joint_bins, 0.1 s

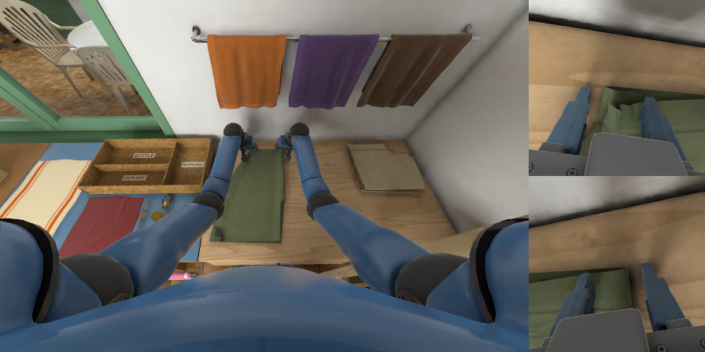R joints -8 34 65 9 -75 7, 712 -92 823, 38 21 -90, 5 -98 -21, 51. L joints -10 34 64 9 -74 7, 710 73 823, 38 -22 -90, -8 -98 20, 54. Torso joints 628. Base. Head 0 58. Camera 98 0 1540, 53 0 -85, 0 -100 0

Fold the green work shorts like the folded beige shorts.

128 126 132 128 127 128 125 128 126 133 128 125 129 124 128 128 128 128 128 128
